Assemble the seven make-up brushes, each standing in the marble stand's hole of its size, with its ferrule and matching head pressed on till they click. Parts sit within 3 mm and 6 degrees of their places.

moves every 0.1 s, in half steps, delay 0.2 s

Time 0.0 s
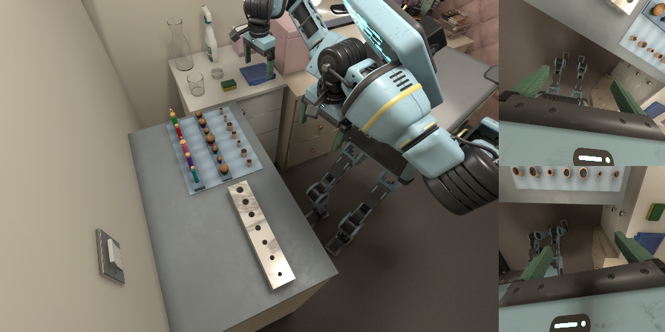C555 R505640452500600500438500578110e536605520 L544630367500600500439500579110e591596309

hold
R500492500 L500492500e490510500
R502478500e506476501 L502476502e480518500
R502462502500500502500e507460504 L502462502500500502500e474514505
R500458500e505454503 L502460500e480506508
R498468498e500458502 L500470500e484506509
R498488498500500498500e496476499 L498492498500500498500e482520507
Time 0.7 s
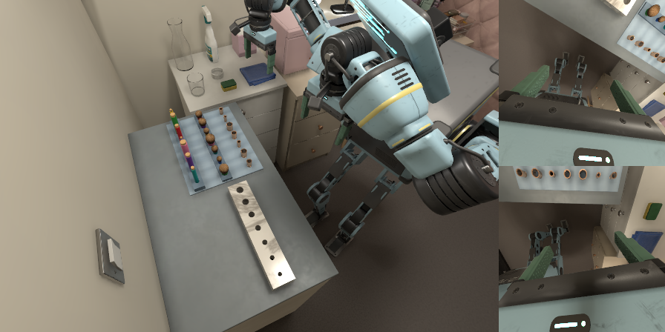C555 R506634453499600500438500578110e537600520 L544623367499600500439499579110e588598309

R498500500 L496502497e487518505
L498504500500500498500e493512503
hold
L502498500
hold
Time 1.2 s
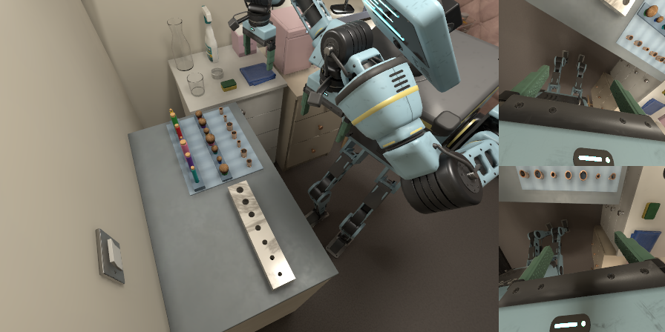C555 R505632452500600500438500578110e537594520 L544621367500600501439500579110e585601310

B505503507
B514509523
B524517539
B529521547
B526519543
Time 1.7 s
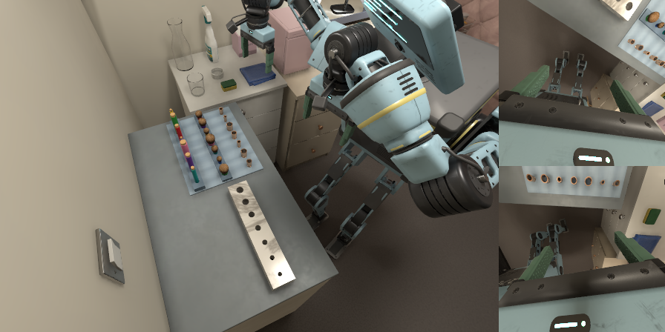C555 R501631440500600499433501574110e528594509 L545621357500600500434500575110e589601302

B517512529
hold
hold
hold
hold
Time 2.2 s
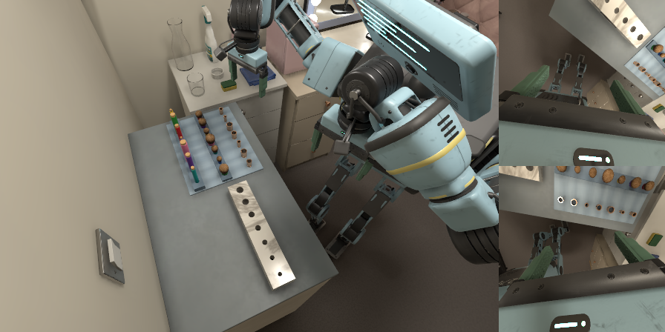C555 R497631418500600500427500568110e517594490 L548621339500600501427499569110e597601290

hold
hold
hold
hold
hold
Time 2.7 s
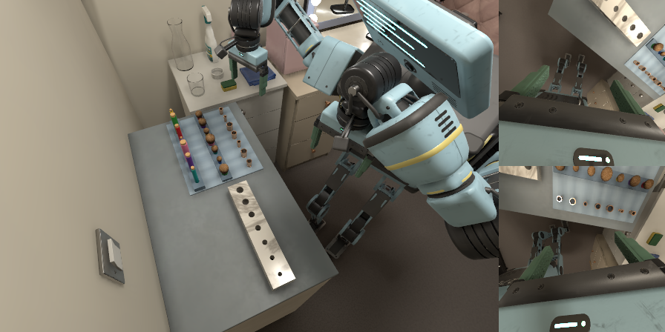C555 R497631419500600500427500568110e518594491 L548621340500600501428500569110e596601290

hold
E495499
E477496
E454492
E442490
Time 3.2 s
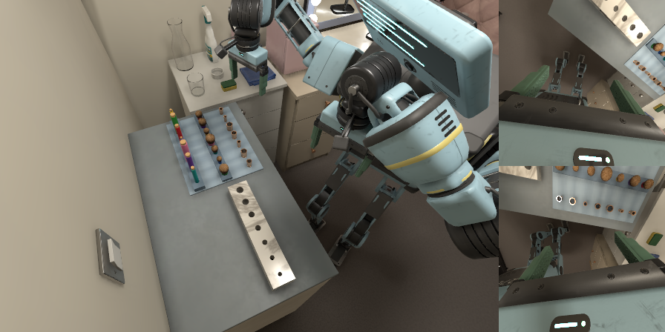C555 R497631419500600500427500568110e518594491 L548621340500600501428500569110e596601290

E451491
hold
hold
hold
hold
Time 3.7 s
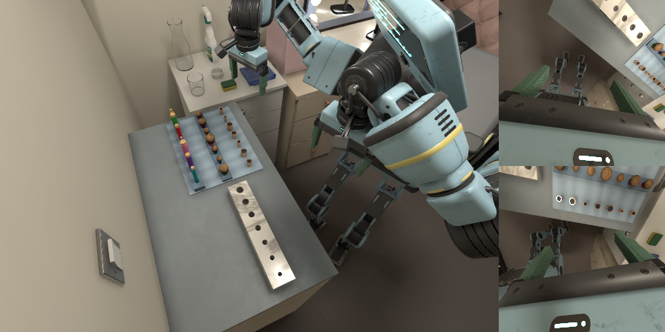C555 R497631419500600500427500568110e518594491 L548621340500600500428500569110e596601290

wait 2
R498502500500500500460 L502500498
R492516503500496500460 L509500491e515490489
R483536508500490500460 L520500482e532476479
R469560513500488500460 L536500465e552472465
R454578516500490500460 L549498453e573466455
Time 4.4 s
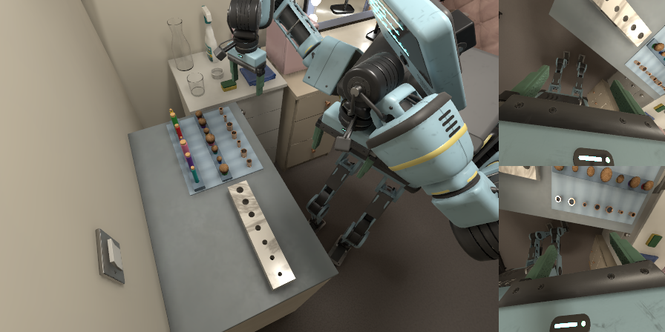C555 R495634419500600500425500567087e517595491 L549622339500600500428500569110e598600290

R444586515500490500460 L555500447e581470454
R435582510500488502500 L557498447e582468462
R424572500502488502500 L557500447e586472466
R414560493502488500500 L555500447e589472473
R405546483500488500500 L555500447e585480476
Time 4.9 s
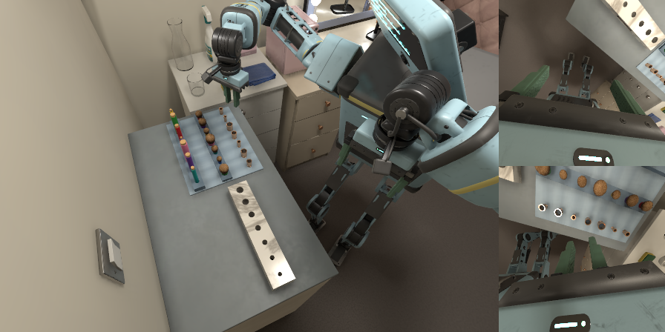C555 R481655422500600500418501558026e514605493 L563621326500600500428499569110e617592279

R402532476500490502500 L555498447e575498475
R402522472500490502500 L553498449e565512474
R407514469500490502500e434624419 L553500451e561518476
R407508465500490500500e443592410 L553500449e562520478
R407502463502490500500e451546409 L553502449e564520482
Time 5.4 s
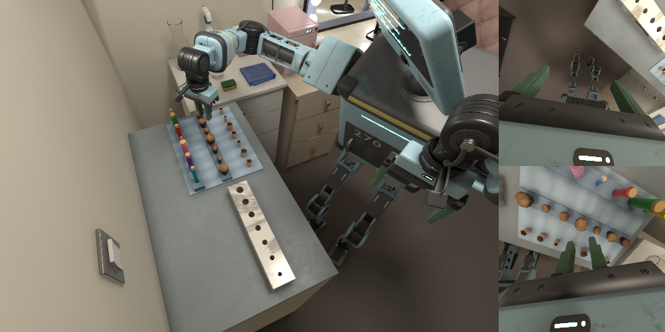C555 R455665417501600499413501549026e498626482 L578621311499600500428499569110e638590271

R425498468502490502500e465514428 L544500458e555508491
R446498479500490502500e479498452 L531498473e544496500
R471500491500492502500e488494477 L515498487e526492503
R488500499 Le510494503
hold
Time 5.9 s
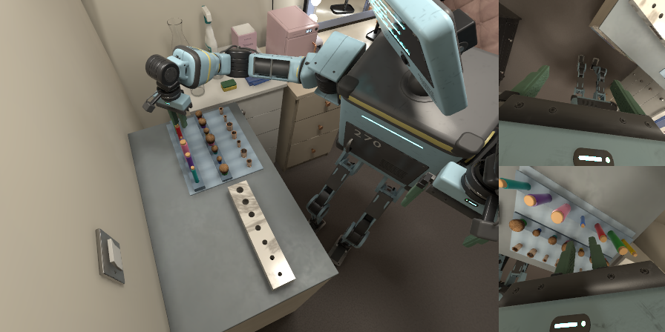C555 R436665408501600500408501540026e486638461 L590621301500600500428499569110e654593268

hold
R499514494
R495532487
R495556489
R496572496
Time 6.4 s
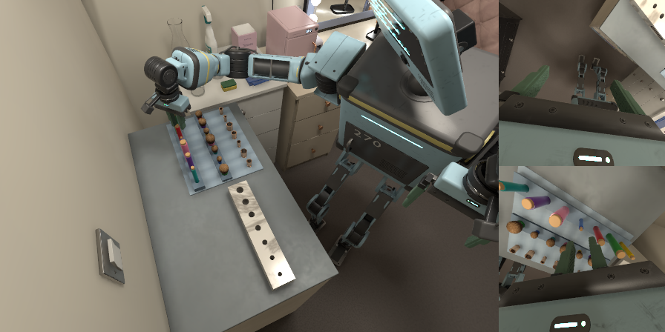C555 R435667407500600500408500539026e486638460 L590621301500600500428500569110e655592268

R500576500
R500568502
R500548502
R500530500
hold
